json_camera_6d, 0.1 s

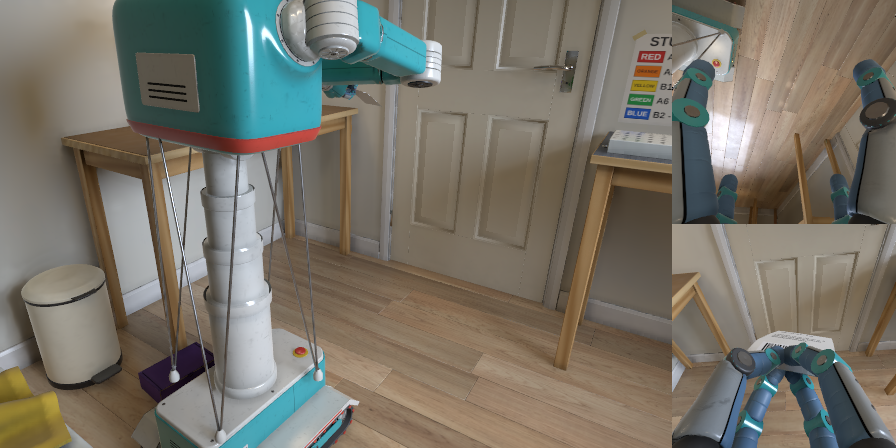R 44 -397 1346, 54 -5 84, 41 88 -22, 0, tips 0 -7 123, 7 0 123, 0 6 124, -5 0 122. L -228 -412 1466, 21 91 35, -46 -23 86, 126, tips 0 73 123, 73 0 123, 0 -73 123, -72 0 123. Base. Camera 1133, 0 -92 -38
{"right": {"position": [0.044, -0.397, 1.346], "rotation": [0.729, -0.464, -0.503, 0.414, 0.884, -0.216], "gripper": 0.000, "thumb": [0.000, -0.007, 0.123], "index": [0.007, 0.000, 0.123], "middle": [0.000, 0.006, 0.124], "ring": [-0.005, 0.000, 0.122]}, "left": {"position": [-0.228, -0.412, 1.466], "rotation": [-0.864, 0.342, -0.368, -0.457, -0.229, 0.859], "gripper": 0.126, "thumb": [0.000, 0.073, 0.123], "index": [0.073, 0.000, 0.123], "middle": [0.000, -0.073, 0.123], "ring": [-0.072, 0.000, 0.123]}, "base": [0.000, 0.000, 0.000]}

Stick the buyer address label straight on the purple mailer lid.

{"right": {"position": [0.045, -0.397, 1.346], "rotation": [0.730, -0.464, -0.502, 0.413, 0.885, -0.216], "gripper": 0.000, "thumb": [-0.001, 0.006, 0.115], "index": [-0.011, 0.000, 0.111], "middle": [0.000, -0.015, 0.108], "ring": [0.015, 0.000, 0.108]}, "left": {"position": [-0.227, -0.412, 1.466], "rotation": [-0.865, 0.341, -0.368, -0.457, -0.230, 0.859], "gripper": 0.126, "thumb": [0.000, 0.073, 0.123], "index": [0.073, 0.000, 0.123], "middle": [0.000, -0.073, 0.123], "ring": [-0.073, 0.000, 0.124]}, "base": [-0.064, -0.008, 0.117]}
